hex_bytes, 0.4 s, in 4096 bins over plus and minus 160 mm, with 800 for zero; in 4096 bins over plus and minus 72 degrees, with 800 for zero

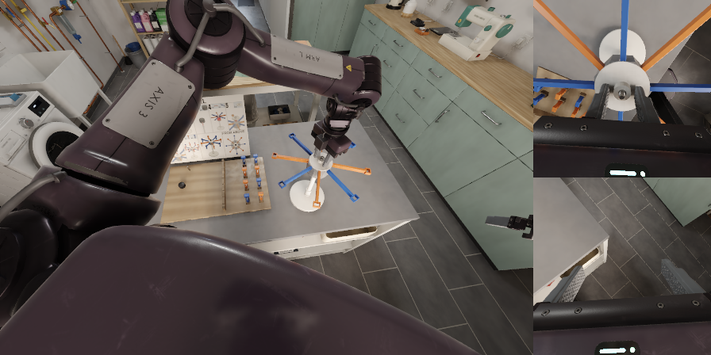R 569 387 108, 40 83 39, 86 -20 -47, 110. L 184 471 377, -1 100 0, 49 0 -87, 36. Base. Head 22 57. Camera 1610, 0 84 54, 100 0 0

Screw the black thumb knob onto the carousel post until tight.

8008008008008008000007D27E279B800800800ACC800800800800800
